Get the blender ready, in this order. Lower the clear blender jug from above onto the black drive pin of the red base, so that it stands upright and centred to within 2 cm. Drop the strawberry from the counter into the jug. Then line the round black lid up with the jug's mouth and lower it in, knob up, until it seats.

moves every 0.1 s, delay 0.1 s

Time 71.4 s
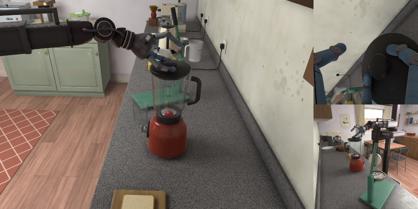C530 R516569452591539515462592494082t500452646i542528647m460528647e437545434

Ri504499500m497499500
Ri502499500m498499500
Ri498498500m500498500
Rt500496500i499499500m499499500
Ri498499500
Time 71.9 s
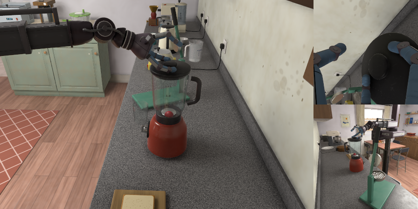C530 R516569452591539515462592494085t500451646i545526647m456526647e437545434

Rt500497500
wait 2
R501503500500500501500
R501505501499500503500
R501507501499500504500
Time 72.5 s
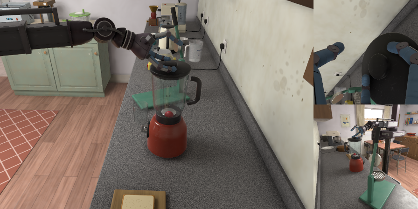C530 R516569452591539515461592494087t500449646i545526647m456526647e437545434

R501508501499500504500
R502508501499500504500i500503500
R502509501499500504500m499505500
Ri501506500m498507500
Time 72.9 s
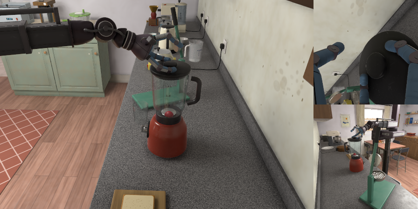C530 R516571452589543515458590493083t500449646i545520646m456519646e438545434

Rm497508500
Ri501510501m498512500
R503503500500501501500i501512501m498515500
Ri501514501m497517501
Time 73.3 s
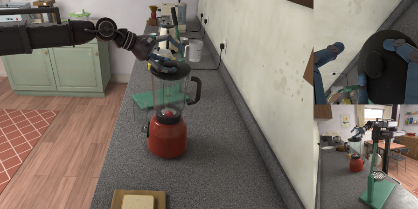C530 R516572452588544515456590492082t500448646i545516646m456516646e438545435

Ri501515501m497518501
R503503501500500501500i502516501m496519501
Ri502518501m496521501
Ri502519501m496522500
Ri502521501m495523500
Ri502522500m495524499
R503501500500500500500i502523500m495525499
R503498500500500498500i503524500m494527499
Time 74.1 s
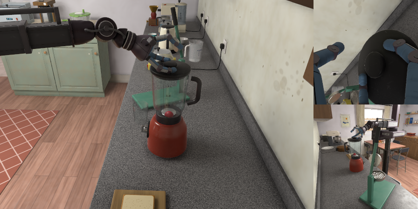C530 R516572452589544515457590493082t500448646i545517646m456518646e439545435

R503493501501500496500i503525500m494527499
R503488501501500493500i503525499m493525499
R502479501502500489500i502525498m494525498
R498472500503500485500
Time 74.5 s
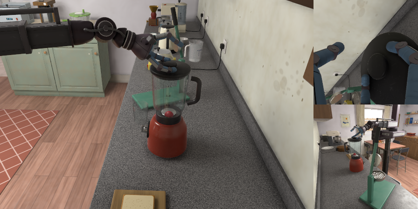C530 R517569452590540515461592494088t500448646i545527647m456527647e438545434

R482467498503500483500i501516497m496516497
R465468495503500484500i501503499m498503499
R451476492502500488500i499485501m503485501
R445485491i499481502m504481502
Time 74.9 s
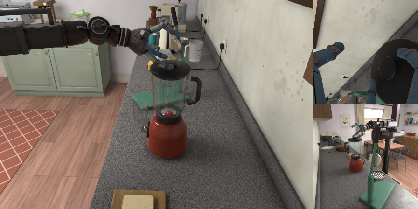C530 R511559451596523515477597497106t500448646i545546645m451546645e426545432

R448493492i499484501m504484501
R453497493i499492500m502491500
R463499494m501496500
R472499495
